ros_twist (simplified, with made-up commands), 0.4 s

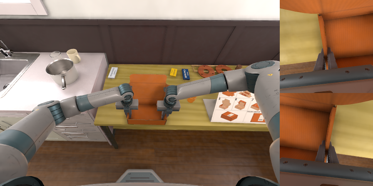R 515 -164 827, 0 1 -100, -1 -100 -1, 9. L 524 76 830, 0 1 -100, -1 -100 -1, 9. Base. Head 0 52. Camera 132 0 1585, 61 0 -79, 0 -100 0

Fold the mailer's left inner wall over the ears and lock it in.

right_twist: {linear: {x: 0.083, y: -0.110, z: -0.006}, angular: {x: 0.00, y: 0.01, z: 0.00}}
right_gripper: {position: 0.007}
left_twist: {linear: {x: 0.083, y: -0.110, z: -0.005}, angular: {x: 0.00, y: 0.00, z: 0.00}}
left_gripper: {position: 0.007}
cmd_vel: {linear: {x: 0.000, y: 0.000}, angular: {z: 0.002}}
head: {pan: 0.00, tilt: 0.00}
